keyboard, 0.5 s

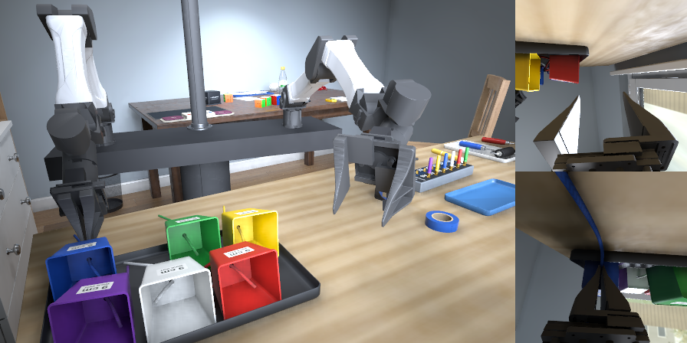R -299 323 516, 26 64 -73, 94 0 34, 3. L 154 249 490, -55 31 -77, 81 0 -58, 75. Camera 364, -1 34 94, 100 3 0

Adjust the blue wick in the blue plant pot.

R> d1 f1 s3 z13
